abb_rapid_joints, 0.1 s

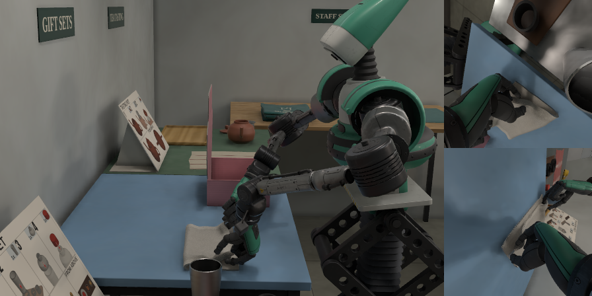R joints 54 45 -81 127 22 -59 -23, 412 -27 34, 67 -19 -72, -3 96 -28, 11, tips 15 29 124, 15 67 126, 6 43 73, -10 40 63, -22 39 59. L joints 79 78 -99 124 82 -48 -149, 416 213 34, 69 -41 -60, 68 9 73, 11, tips 15 -29 124, 15 -66 125, 6 -43 74, -10 -42 64, -22 -40 58. Torso joints 245. Base. Camera 408 1597 644, 1 -97 -23, -100 -2 2
T_ROB_R: MoveAbsJ [54.0,45.1,-81.4,127.2,22.1,-59.0,-22.7], vmax, fine, tool0;
T_ROB_R: g_MoveTo 11.3;
T_ROB_R: Set_thumb [15.0,28.9,124.1];
T_ROB_R: Set_index [14.7,67.0,125.6];
T_ROB_R: Set_middle [6.4,43.4,72.9];
T_ROB_R: Set_ring [-10.0,40.4,62.7];
T_ROB_R: Set_little [-21.6,39.0,58.7];
T_ROB_L: MoveAbsJ [78.6,78.3,-98.5,124.0,82.0,-48.2,-148.8], vmax, fine, tool0;
T_ROB_L: g_MoveTo 10.9;
T_ROB_L: Set_thumb [15.4,-29.0,124.3];
T_ROB_L: Set_index [15.3,-66.3,125.4];
T_ROB_L: Set_middle [6.2,-43.4,74.0];
T_ROB_L: Set_ring [-9.9,-41.7,63.7];
T_ROB_L: Set_little [-21.5,-40.1,57.6];
Set_torso [244.8];
Set_base [0.0,0.0,0.0];

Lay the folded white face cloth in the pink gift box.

T_ROB_R: MoveAbsJ [54.4,45.5,-80.9,129.8,22.6,-61.2,-22.2], vmax, fine, tool0;
T_ROB_R: g_MoveTo 10.4;
T_ROB_R: Set_thumb [15.0,28.3,124.1];
T_ROB_R: Set_index [14.9,64.8,125.0];
T_ROB_R: Set_middle [6.3,43.9,74.2];
T_ROB_R: Set_ring [-9.9,40.1,63.8];
T_ROB_R: Set_little [-21.3,39.2,59.3];
T_ROB_L: MoveAbsJ [79.1,81.4,-97.9,126.3,83.1,-49.2,-150.1], vmax, fine, tool0;
T_ROB_L: g_MoveTo 10.3;
T_ROB_L: Set_thumb [15.3,-28.3,124.4];
T_ROB_L: Set_index [14.8,-65.3,125.1];
T_ROB_L: Set_middle [6.1,-43.3,74.6];
T_ROB_L: Set_ring [-9.9,-41.1,65.2];
T_ROB_L: Set_little [-21.3,-40.3,57.7];
